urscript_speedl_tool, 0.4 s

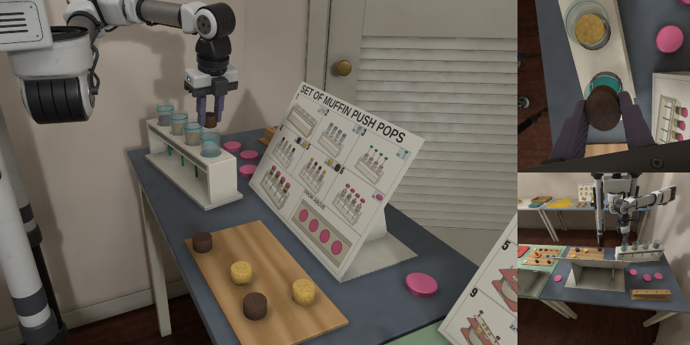R -114 341 959, -12 98 17, 82 0 57, 32. Base. Camera 550, 0 45 89, 100 0 0

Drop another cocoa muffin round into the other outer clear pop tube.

speedl(in_tool([0.000, 0.000, 0.008, 0.00, 0.00, 0.00]), a=5)
rq_move(186)
set_base([0.000, 0.000, 0.000])
